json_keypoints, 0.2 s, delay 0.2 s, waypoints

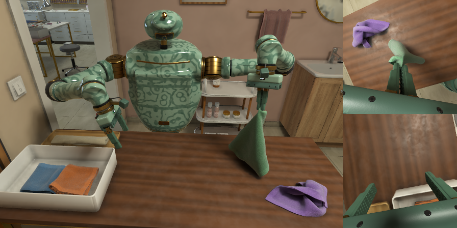R 484 -129 182, 0 35 -94, 100 0 0, 100. L 409 390 283, 25 1 -97, -54 -83 -15, 4. Base. Camera 1153 99 686, -86 -5 -51, -6 100 0
{"right": {"points": [484.1, -170.5, 294.2, 424.0, -129.3, 181.7, 543.6, -128.8, 181.6]}, "left": {"points": [378.3, 388.5, 399.4, 402.2, 379.7, 281.6, 415.1, 399.5, 285.1]}, "base": [0.0, 0.0, 0.000]}

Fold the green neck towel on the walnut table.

{"right": {"points": [484.4, -170.8, 294.5, 424.3, -129.5, 182.0, 543.9, -129.0, 181.8]}, "left": {"points": [397.4, 333.5, 422.9, 425.5, 327.3, 306.0, 441.1, 341.1, 310.9]}, "base": [0.0, -0.1, 0.000]}
